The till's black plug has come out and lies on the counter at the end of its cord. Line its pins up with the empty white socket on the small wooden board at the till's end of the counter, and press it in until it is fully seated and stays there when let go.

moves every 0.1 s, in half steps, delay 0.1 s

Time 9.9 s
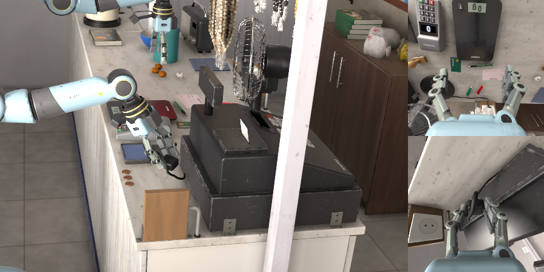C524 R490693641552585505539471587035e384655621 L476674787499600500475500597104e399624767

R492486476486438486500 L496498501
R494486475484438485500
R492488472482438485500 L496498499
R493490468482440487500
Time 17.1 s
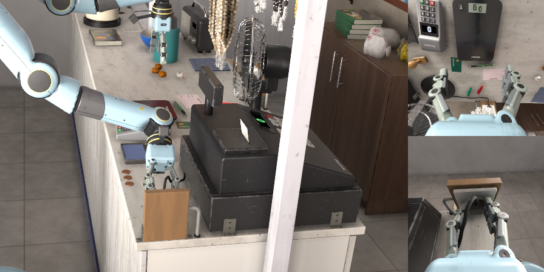C524 R492700604514546412402496483035e411642641 L475674787500600500475500597104e399624767

R496500501 L498500502
L498498502
hold
L498498500
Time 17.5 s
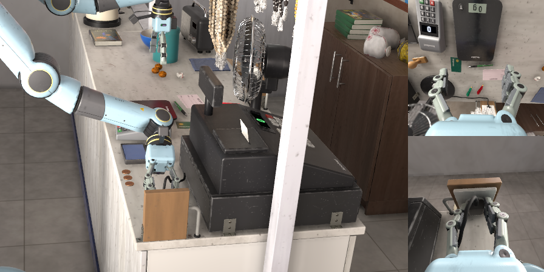C524 R492700604514545412402496483035e412642641 L475674787500600500475500597104e399625767

hold
R496500499
R496500497500500500518 L500498498
R496500497 L500498498
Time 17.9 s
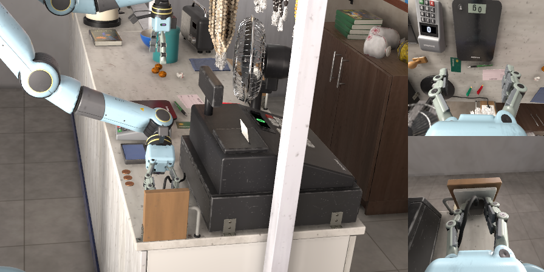C524 R492700604514545412402496483035e412642641 L475674787500600500475500597104e398625767

hold
hold
hold
hold
R499494506
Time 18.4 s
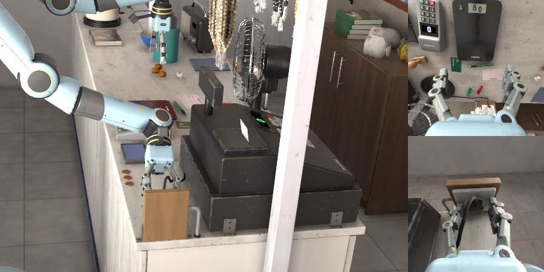C524 R491700603514545412402496483053e411642641 L475674787500600500475500597104e399624767

R495482515
R493466529
R491450541
R492440547
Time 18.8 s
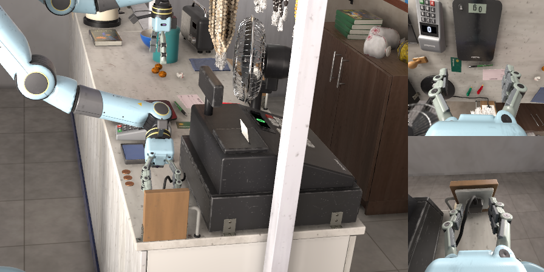C524 R491696607514545412402496482053e409644642 L475674787500600500475500597104e399624767

R490438549
R491446541
R495458532
R497474518498502500500
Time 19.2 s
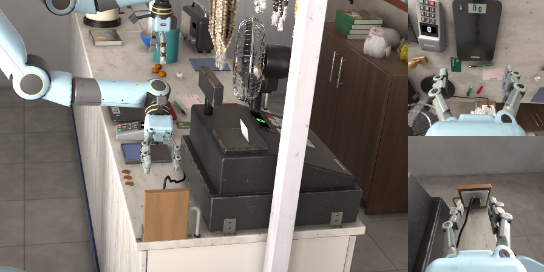C524 R489684617514545412402496482053e405646647 L475674787500600500475500597104e399624767

R499488508
hold
hold
hold
